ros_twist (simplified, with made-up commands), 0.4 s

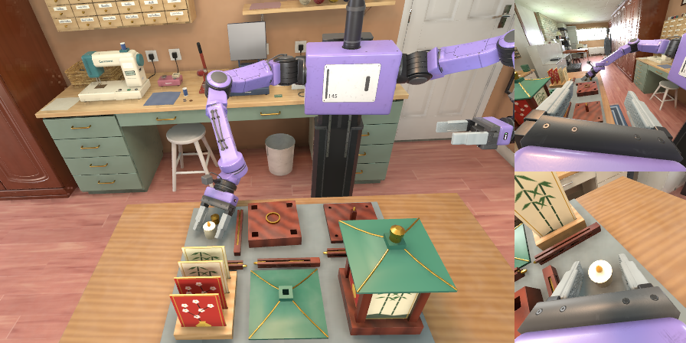R 682 -440 39, 77 -28 -57, -34 -94 0, 66. L 512 206 278, 1 -100 -6, -97 1 -25, 94. Base. Camera 1279 -174 733, -78 -14 -61, -12 99 -7

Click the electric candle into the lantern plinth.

right_twist: {linear: {x: -0.001, y: 0.000, z: -0.001}, angular: {x: 0.00, y: -0.01, z: 0.00}}
right_gripper: {position: 0.026}
left_twist: {linear: {x: 0.000, y: 0.000, z: 0.000}, angular: {x: 0.00, y: 0.00, z: 0.00}}
left_gripper: {position: 0.094}
cmd_vel: {linear: {x: 0.000, y: 0.000}, angular: {z: 0.000}}
